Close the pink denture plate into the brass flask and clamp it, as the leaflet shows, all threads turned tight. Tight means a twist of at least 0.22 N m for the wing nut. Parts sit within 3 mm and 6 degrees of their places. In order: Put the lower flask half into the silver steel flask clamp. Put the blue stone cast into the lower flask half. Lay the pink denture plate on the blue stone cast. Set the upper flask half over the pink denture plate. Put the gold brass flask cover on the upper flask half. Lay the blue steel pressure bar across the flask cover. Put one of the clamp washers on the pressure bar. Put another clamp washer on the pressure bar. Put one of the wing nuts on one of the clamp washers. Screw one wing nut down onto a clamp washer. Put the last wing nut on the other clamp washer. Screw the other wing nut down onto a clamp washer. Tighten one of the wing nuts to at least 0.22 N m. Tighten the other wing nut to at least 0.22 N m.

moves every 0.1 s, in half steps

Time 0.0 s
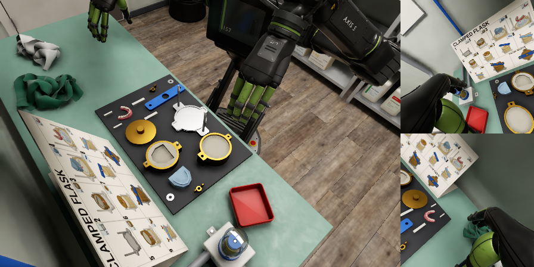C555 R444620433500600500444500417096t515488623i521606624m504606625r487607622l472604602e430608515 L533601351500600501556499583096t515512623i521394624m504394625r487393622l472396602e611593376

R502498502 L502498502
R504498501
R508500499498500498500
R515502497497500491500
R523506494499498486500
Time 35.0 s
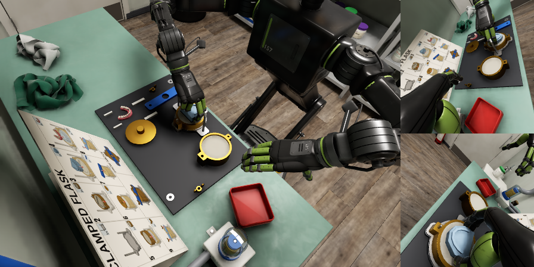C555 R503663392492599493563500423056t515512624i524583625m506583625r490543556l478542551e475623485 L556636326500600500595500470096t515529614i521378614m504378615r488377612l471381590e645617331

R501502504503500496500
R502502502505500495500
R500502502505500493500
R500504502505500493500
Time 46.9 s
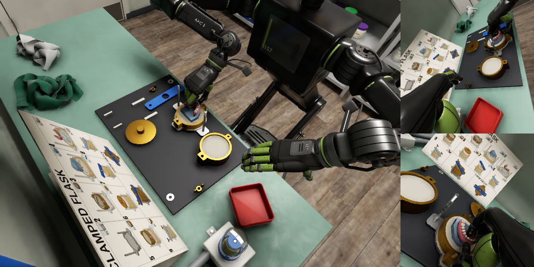C555 R508664398487599490429483432003t518533606i518559608m507544566r490542559l478540554e478611474 L556636326500600500595500470096t515529614i521378614m504378615r488377612l471381590e645618331

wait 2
R502500502498502502500
R502500502495504503500
R502500500495504503500
R502500500495504503500
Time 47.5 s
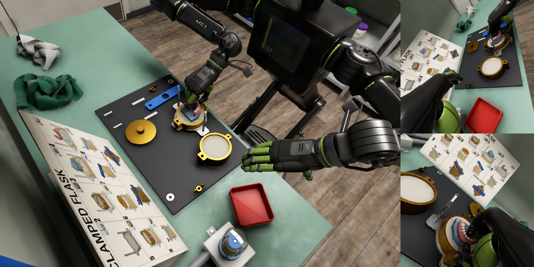C555 R508664398485598488428481434003t518533606i518559608m507544567r490542559l478540554e478611472 L556636326500600500595500470096t515529614i521378614m504378615r488377612l471381590e645618331

hold
R502502502498502502500
R500504502
hold
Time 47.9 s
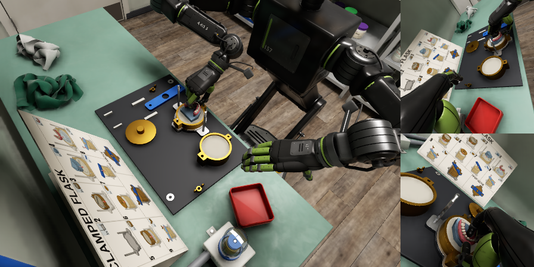C555 R508665397483598486427478436003t518533606i518559608m507544567r490542559l478540554e478612471 L556636326500600500595500470096t515529614i521378614m504378615r488377612l471381590e645618331

R498500502
R496500499
R496500499
R496500499
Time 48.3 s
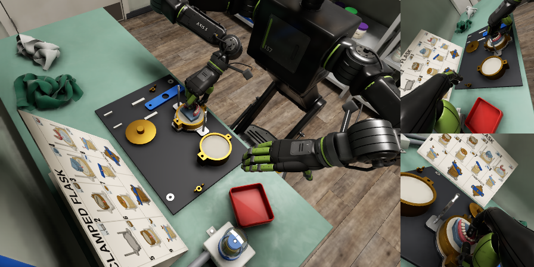C555 R508665397483598486427478436003t518533606i518559608m507544567r490542559l478540554e478612471 L556636326500600500595500470096t515529614i521378614m504378615r488377612l471381590e645618331

R496502501500500498500i501496498
R498502502505500495500t500502499i501495497m500501499r500500499l501500499
R498500502508500489500t500503499m500501498r500501498l500501498e499492506
R498500502510500488500t500504498i501494497m500501497
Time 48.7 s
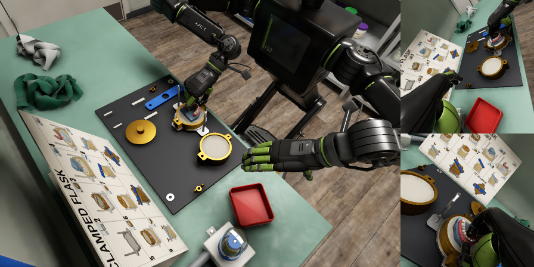C555 R507666397486598489426482435003t518533606i518559607m507544566r490542559l479540554e478612472 L556636326500600500595500470096t515529614i521378614m504378615r488377612l471381590e645617331

R499498504511500486500r500501498l500501498
R499500504510500488500t500505498i501494497m500500498r500501498
R499500504505500493500t500504498
R501500504503500496500t500503499i501495498
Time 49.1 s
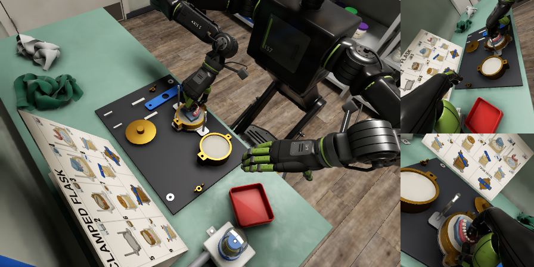C555 R508666397496600496425494434004t518533606i518559607m507545563r490543556l478542551e478611473 L556636326500600500595500470096t515529614i521378614m504378615r488377612l471381590e645617331

Rt500504498
Rt500503499
Rt500504498
Ri501494497
Rt500502499i500497499
Rt500499500i500499500
Rt500497501i500502500
Rt500495501i500504500
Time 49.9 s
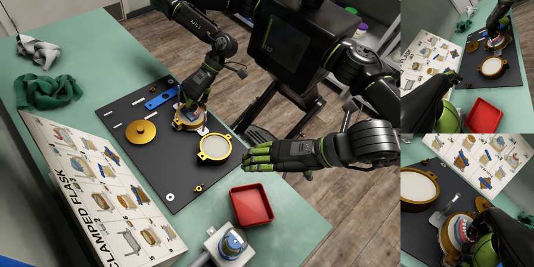C555 R508666397496600497425495434004t518532607i518559608m507545563r490543556l478542551e478611473 L556636326500600500595500470096t515529614i521378614m504378615r488377612l471381590e645617331

hold
R500498502t500499499i500504500m500500501r500499501l500500501
Rm500499505r500498503
Rm500498507r500497504l501498505
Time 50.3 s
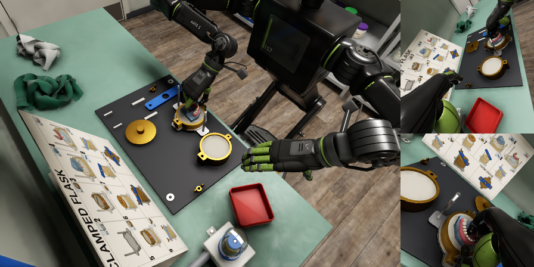C555 R508666397496600497425495434010t518529607i518564608m507544564r490542557l478542552e478612473 L556636326500600500595500470096t515529614i521378614m504378615r488377612l471381590e645617331

R500490502i499501500m500499507r500499506l500499503
R500480502i499500500m500500506r500499504l501498505
R497470504500494500500l501499504
R495468507500482498500m500501503r500500502l501499504
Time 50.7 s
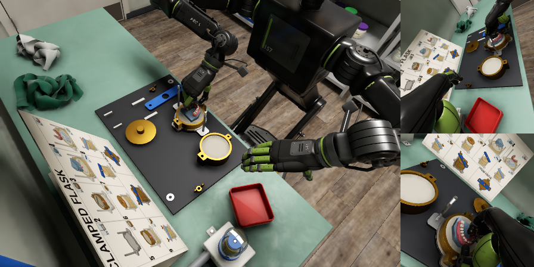C555 R507663397496600497426495433010t518529606i518565608m507543573r490540563l479539557e478610474 L556636326500600500595500470096t515529614i521378614m504378615r488377612l471381590e645617331

R492468509502468498500r500500502l500500502
R490472512503458496500r500500502
R490472512503454496500r500500502e496492558
R490476512503456496500
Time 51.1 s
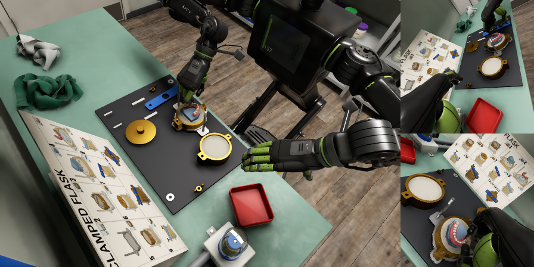C555 R505657399499600499448498414010t518529606i518565608m507544574r490540565l479539559e476608486 L556636326500600500595500470096t515529614i521378614m504378615r488377612l471381590e645618331

R490480510502464498500
R492486509502474498500
R497492506502484500500
R499496504500494500500
